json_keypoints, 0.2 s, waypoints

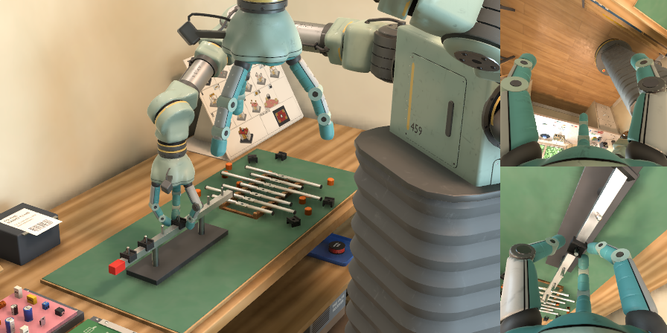R 454 -395 94, 0 0 -100, 57 -82 0, 29, tips 0 -40 147, 12 7 147, -12 7 147. L 525 227 535, 0 0 -100, 0 -100 0, 142, tips 0 82 147, 71 -41 147, -71 -41 147. Base. Camera 911 1122 906, -35 -85 -40, -92 38 1
{"right": {"points": [453.8, -395.1, 214.4, 439.6, -375.0, 94.4, 467.5, -415.0, 94.3], "thumb": [0.0, -39.7, 146.7], "index": [11.6, 7.3, 146.9], "middle": [-11.9, 6.7, 147.1]}, "left": {"points": [525.4, 226.7, 654.7, 525.3, 145.7, 534.7, 525.2, 307.8, 534.8], "thumb": [0.0, 82.0, 146.6], "index": [71.1, -41.0, 146.5], "middle": [-71.1, -41.0, 146.5]}, "base": [0.0, 0.0, 0.000]}

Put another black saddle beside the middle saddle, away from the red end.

{"right": {"points": [451.2, -398.8, 254.2, 437.8, -378.8, 134.2, 464.9, -418.9, 134.2], "thumb": [0.0, -39.4, 146.6], "index": [11.5, 7.3, 146.9], "middle": [-11.3, 7.3, 147.1]}, "left": {"points": [525.9, 227.3, 654.3, 525.8, 146.2, 534.4, 525.7, 308.3, 534.3]}, "base": [0.6, 0.3, 0.001]}
